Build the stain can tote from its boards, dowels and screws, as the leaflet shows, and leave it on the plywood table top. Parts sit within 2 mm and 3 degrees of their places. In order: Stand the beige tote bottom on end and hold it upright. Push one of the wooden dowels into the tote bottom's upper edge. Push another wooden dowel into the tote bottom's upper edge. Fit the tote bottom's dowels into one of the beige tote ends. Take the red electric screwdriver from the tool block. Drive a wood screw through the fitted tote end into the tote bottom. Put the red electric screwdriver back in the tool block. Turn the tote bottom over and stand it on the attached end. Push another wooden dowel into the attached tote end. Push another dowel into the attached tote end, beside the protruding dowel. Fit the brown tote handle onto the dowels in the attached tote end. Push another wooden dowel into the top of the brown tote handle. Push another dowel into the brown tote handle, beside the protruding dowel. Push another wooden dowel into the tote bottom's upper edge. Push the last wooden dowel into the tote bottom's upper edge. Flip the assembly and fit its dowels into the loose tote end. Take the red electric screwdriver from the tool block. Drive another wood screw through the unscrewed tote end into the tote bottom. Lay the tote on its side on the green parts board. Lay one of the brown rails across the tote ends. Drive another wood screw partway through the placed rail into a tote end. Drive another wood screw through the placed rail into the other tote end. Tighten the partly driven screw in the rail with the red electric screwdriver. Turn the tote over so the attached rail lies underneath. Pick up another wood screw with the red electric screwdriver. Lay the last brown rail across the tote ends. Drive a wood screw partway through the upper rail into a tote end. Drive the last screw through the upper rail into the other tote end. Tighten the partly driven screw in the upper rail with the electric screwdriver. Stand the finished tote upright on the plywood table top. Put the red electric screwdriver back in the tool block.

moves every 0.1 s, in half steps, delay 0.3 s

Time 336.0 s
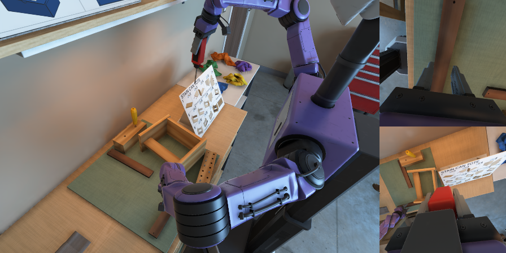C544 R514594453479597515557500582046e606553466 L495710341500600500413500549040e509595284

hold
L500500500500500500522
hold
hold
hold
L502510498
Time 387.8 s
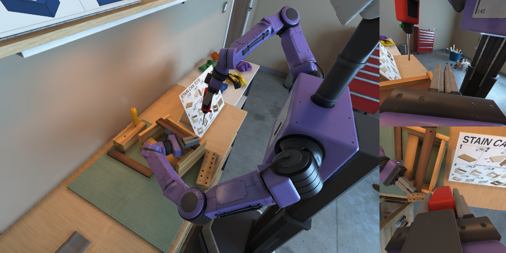C544 R529643433475597505521500598046e607565479 L523674400592500538538501408006e515650311

hold
L500502498
L502506498
L502508500
L502508500
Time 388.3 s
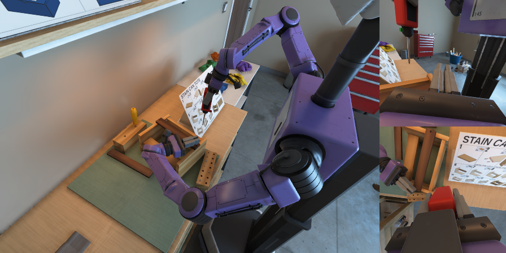C544 R529643433475597505521500598046e607565479 L523674400592495538538505408006e516651312

L500504500
hold
hold
L500502500
L500504500
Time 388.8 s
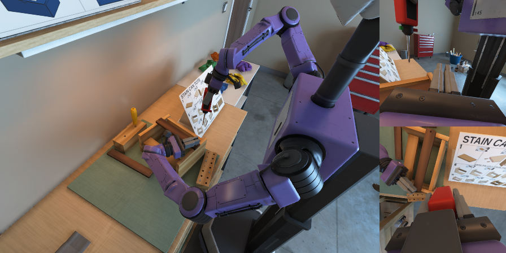C544 R529643433475597505521500598046e607565479 L523675400592494538538505408006e516652313

L500506500
L500506498
L502508498
L502508500
hold
L500502500
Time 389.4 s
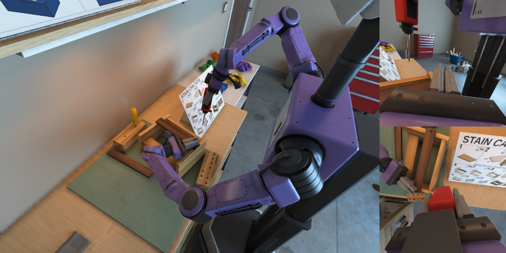C544 R529643433474597505521500598046e607565479 L523676400592494538538505408006e516652313

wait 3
L502498500
hold
L502500500
L502502500
L502506500
